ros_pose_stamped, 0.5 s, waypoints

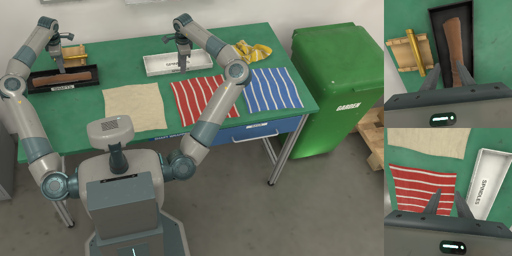R 588 -357 990, 0 0 -100, 100 1 0, 43. L 764 214 937, 8 0 -100, -100 0 -8, 51. Base. Camera -653 -50 2195, 58 -18 -80, -23 -97 5
right_pose: {position: {x: 0.5883, y: -0.3569, z: 0.9901}, orientation: {x: 0.705, y: 0.709, z: 0.000, w: 0.001}}
right_gripper: {position: 0.0425}
left_pose: {position: {x: 0.7644, y: 0.2142, z: 0.9374}, orientation: {x: -0.708, y: 0.705, z: -0.027, w: 0.029}}
left_gripper: {position: 0.0505}
base: {forward: 0.0000, left: 0.0000, turn_left: 0.000}

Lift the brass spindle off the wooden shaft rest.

right_pose: {position: {x: 0.5885, y: -0.3573, z: 0.9898}, orientation: {x: 0.705, y: 0.709, z: 0.000, w: 0.001}}
left_pose: {position: {x: 0.8531, y: 0.1766, z: 0.9406}, orientation: {x: -0.698, y: 0.695, z: -0.121, w: 0.120}}
left_gripper: {position: 0.0455}
